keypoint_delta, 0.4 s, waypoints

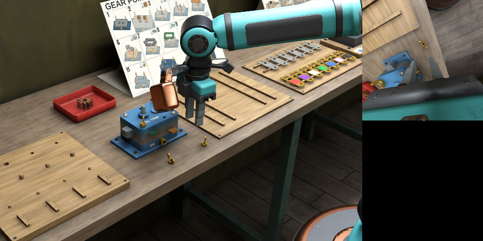R 55 702 1150, 0 100 0, 54 0 -84, 33. Camera 795, 2 53 85, 100 -3 0

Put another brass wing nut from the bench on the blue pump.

R531548506479500475521500527
